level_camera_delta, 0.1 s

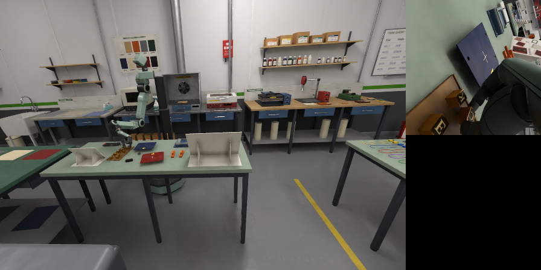R -785 695 1496, 3 88 -47, 100 0 6, 8, tips 19 36 148, 21 74 150, 8 53 85, -13 48 76. Base. Camera 730, -2 38 93, 100 6 0

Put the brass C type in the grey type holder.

R498482501500503500492t501514496i502487496m500500497r500500497 B500500500
